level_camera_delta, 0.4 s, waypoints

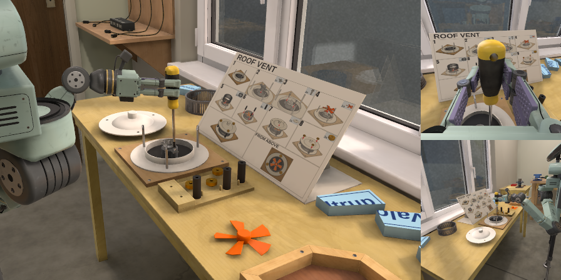R -101 334 1121, 96 12 27, 27 0 -96, 37. Base. Camera 568, 0 40 92, 100 -1 0

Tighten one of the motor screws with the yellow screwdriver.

R501507500500500500494 B500500500
